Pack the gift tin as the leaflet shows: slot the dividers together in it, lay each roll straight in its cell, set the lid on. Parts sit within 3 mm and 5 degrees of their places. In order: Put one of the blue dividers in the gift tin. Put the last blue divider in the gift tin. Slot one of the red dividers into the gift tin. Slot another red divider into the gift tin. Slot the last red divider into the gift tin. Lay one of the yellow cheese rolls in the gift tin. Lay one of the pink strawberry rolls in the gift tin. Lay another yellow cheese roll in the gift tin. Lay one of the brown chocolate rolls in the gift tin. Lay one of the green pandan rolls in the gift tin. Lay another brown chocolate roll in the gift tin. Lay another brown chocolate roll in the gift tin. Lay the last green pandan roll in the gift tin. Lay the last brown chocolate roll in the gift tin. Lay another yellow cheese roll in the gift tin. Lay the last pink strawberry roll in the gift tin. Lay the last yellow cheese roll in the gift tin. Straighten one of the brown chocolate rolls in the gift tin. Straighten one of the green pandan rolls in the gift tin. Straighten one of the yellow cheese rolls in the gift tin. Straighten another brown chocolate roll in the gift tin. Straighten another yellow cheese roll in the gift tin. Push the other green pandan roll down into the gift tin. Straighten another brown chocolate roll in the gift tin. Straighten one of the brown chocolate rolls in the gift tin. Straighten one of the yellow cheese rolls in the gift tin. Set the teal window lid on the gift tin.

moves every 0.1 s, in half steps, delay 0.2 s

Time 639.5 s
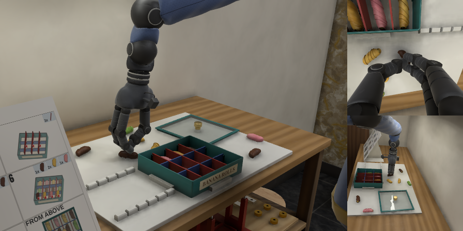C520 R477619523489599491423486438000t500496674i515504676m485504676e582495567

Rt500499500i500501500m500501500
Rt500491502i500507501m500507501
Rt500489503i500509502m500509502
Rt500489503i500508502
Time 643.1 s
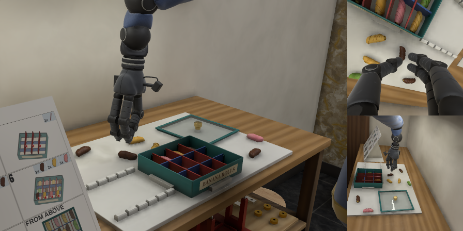C520 R475610521494599487461486409012t500482677i515517678m485516678e578485564

R501518498t500503500i500497500m500497500
R501540498501502498500t500504498i500497499m500497499
R501550498t500503500i500497500m500497500
R500540497502502501500t500504498i500497499m500497499
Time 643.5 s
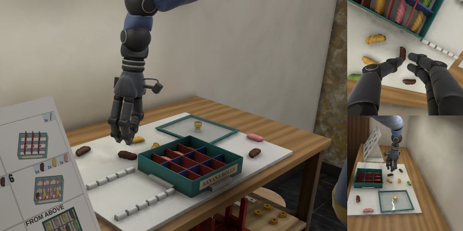C520 R476613521495599487461486409010t500483677i515516678m485515678e578485564

R503524497t500499500i500501500m500501500
Rt500499500i500500501m500500501
Ri500501501m500501501
Rt500502501i500497500m500497500
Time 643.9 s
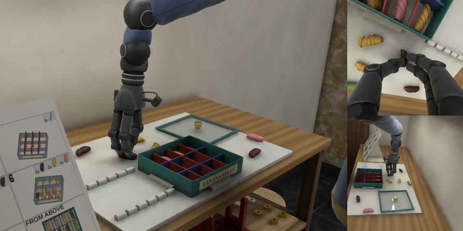C520 R476620521494599488460486409005t500486675i515513678m485513677e577491564

Rt500503501i500494500m500495500
Rt500504501m500495500
Rt500505500i500495500m500495500
Rt500506500i500494500m500494500
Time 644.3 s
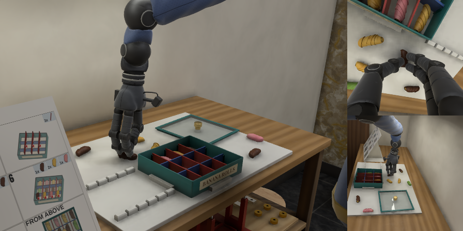C520 R476620521494599488460486409001t500487677i515511678m485511678e577491564

Rt500506499i500493499
Rt500506499m500494499
Rt500507497i500493497m500494497
Rt500512495i500490496m500491496
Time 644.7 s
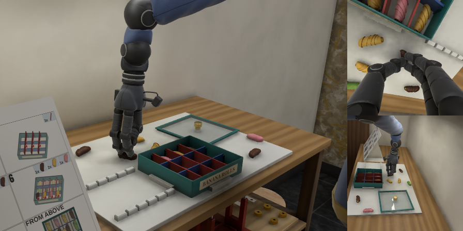C520 R476620521494599488460486409000t500491677i515507679m485507679e577491564

Rt500515492i500487494m500488494
Ri500489495
Rt500512494m500491496
hold
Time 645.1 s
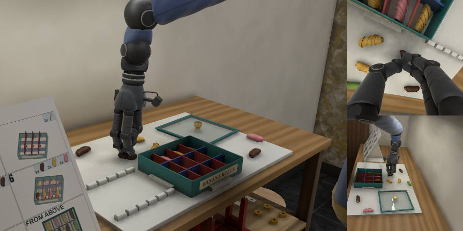C520 R476620521494599488460486409000t500495676i515503678m485503677e577491564

hold
hold
hold
R501470496500502500500
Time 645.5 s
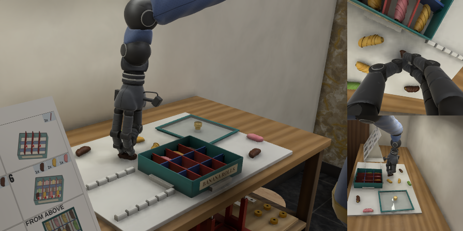C520 R476620521494599488460486409000t500496676i515503678m485503677e577491564

R506440492500506500500e509470502
R535420480501514498500e529458511
R567422462501520498500e550458521
R596446450501524498500e561478527
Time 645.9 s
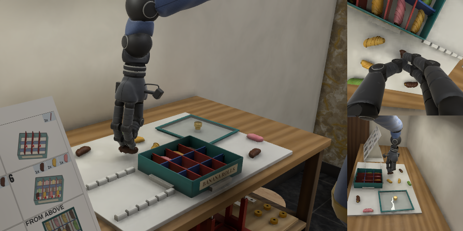C520 R477612520494599488457487411000t500496676i515503678m485503677e578488565

R611474441501524498500e561494527
R618494436503524497500e556508526
R612502440501524496500e549512522
R589512452500520497500e534516515
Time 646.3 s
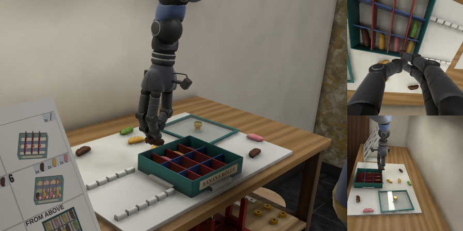C520 R497603510492599491442488419000t500496676i515503678m485503677e591482570

R563518464500512497500e522516511
R532514480500506497500
hold
hold
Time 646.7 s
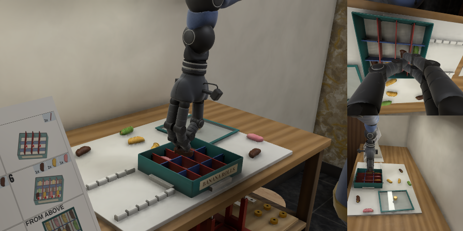C520 R514606501492599493433490427000t500496676i515503678m485503677e598484573

hold
hold
hold
hold
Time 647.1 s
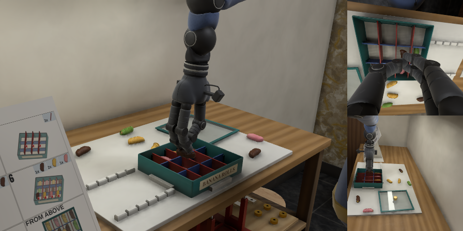C520 R515606501493599493432490427000t500496676i515503678m485503677e598484573

hold
hold
R500524497
R500550497
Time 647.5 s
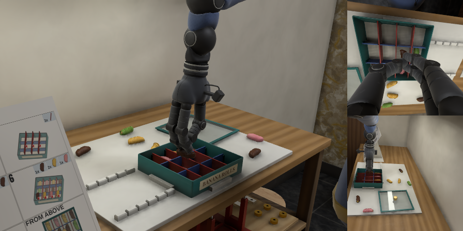C520 R515606501493599493432490427000t500496675i515503678m485503677e598484573

R501560498
R501548498e496534502
R503526497e502518501
R500506497e502506501
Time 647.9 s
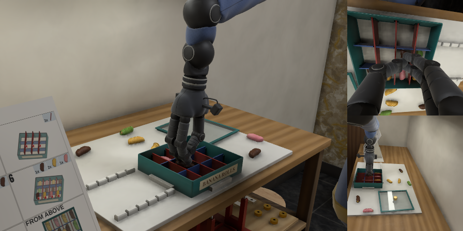C520 R515616501493599492432490427000t500496675i515503678m485503677e597490574

hold
hold
hold
hold
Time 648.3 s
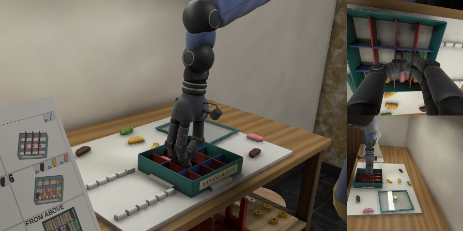C520 R515618501493599493432490427000t500496675i515503678m485503677e596492574

hold
R498498499
hold
hold
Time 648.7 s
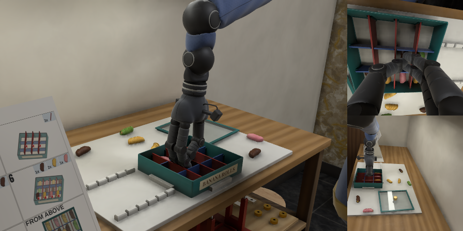C520 R515618501493599493432490427000t500496675i515503678m485503677e596492574

hold
hold
Rt500506497i500495497m500496498
Rt500496500i500504499m500504500
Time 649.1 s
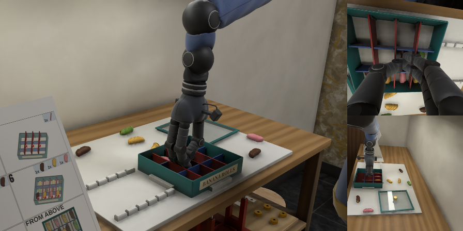C520 R514618502493599493432490427000t500496675i515503678m485503677e596492574

Rt500490501i500510500m500510501
Rt500489501i500510500m500510500
Rt500489501i500509501m500509501
Rt500490502i500508502m500509502
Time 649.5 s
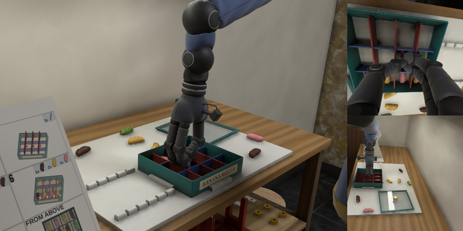C520 R514618502493599493432490427000t500491675i515507677m485507677e596492574

Rt500490502i500508502m500509502
Rt500490504i500509503m500510503
Rt500490504m500510503
Rt500489504i500509503
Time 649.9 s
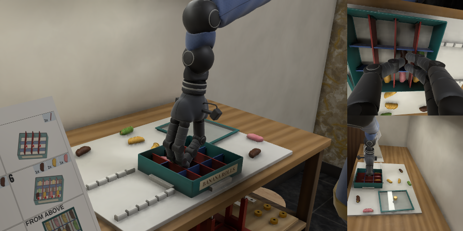C520 R514618502493599493432490427000t500488674i515510676m485510676e596492574

Rt500489504i500509503m500510504
Rt500489504i500509503m500511504
Rt500488504i500510503
R503504497t500488505i500510504
R503500497t500487505m500511505
R503498497m500511505
Rt500487504m500511504
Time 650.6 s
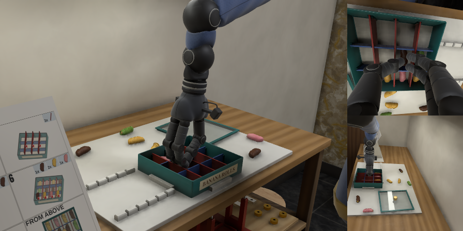C520 R514617502493599493432490427003t500487675i515513677m485512677e597492574

R501498498t500487504
R500494497
R500488497t500484503i500511502m500513502
R503482497t500485503
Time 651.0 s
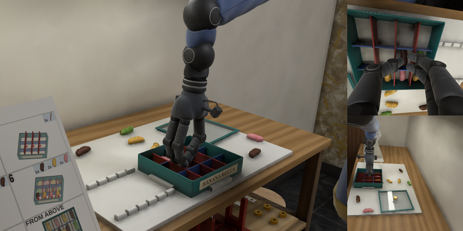C520 R514616502493599493432490427008t500485677i515515679m485515679e597491574

R504474498t500487502m500510501
R501464498t500492501i500499499m500500499
R501464498t500500499i500493498m500493498
R500478497t500509498i500492498m500491498
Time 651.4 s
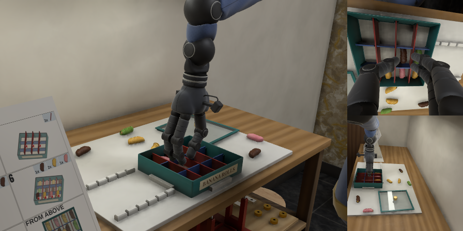C520 R515612502493599493432490427032t500471679i515525681m485526681e597489574

Rt500511498m500493499
Ri500497499m500496499
hold
R512496505500508500500t500502499
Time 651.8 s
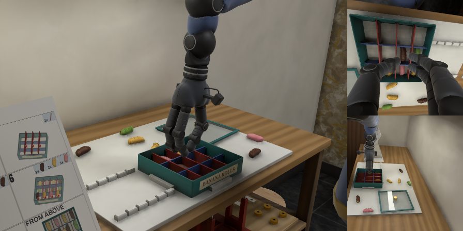C520 R514608502493599493432490427016t500479678i515518679m485518679e598486574

R533494517500522500500e546498517
R560492534502544501500e575500526
R584494549500564503500e607506531
R598496558500576503500e628512533
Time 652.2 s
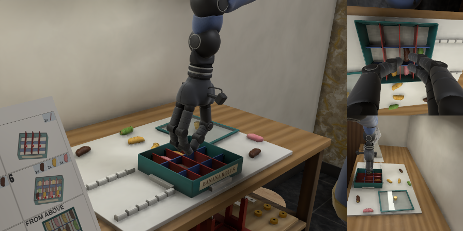C520 R519608505492599493425490435012t500482677i515517678m485517678e602486575

R604498563500580503500e632514526
R602498561500582500500e628512521
R602498561500582500500e631510515
R602500561500582500500e627512507
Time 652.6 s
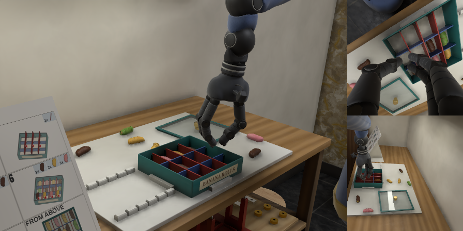C520 R539607518488599499402488484012t500482676i515517678m485517678e626487581

R601500560502580501500e628512502
R586504550500570503500e608512496
R565512538500552500500
R538514523501530498500
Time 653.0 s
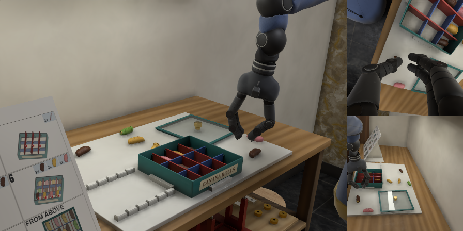C520 R560608531488599506410486541012t500482676i515517678m485517678e653489583

R515506510501512498500
hold
hold
hold
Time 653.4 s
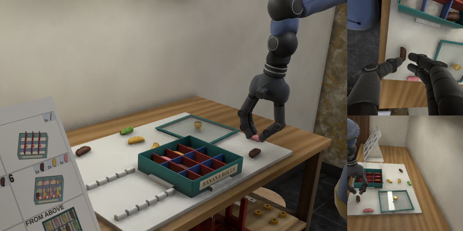C520 R567610536489599508419486558012t500482676i515517678m485517678e664491582

R500518497500502500500t500501500i500499500m500499500
R500538500t500505498i500496498m500496498
R499548502t500502500i500499500m500499500
R500540500t500506498i500495499m500495499
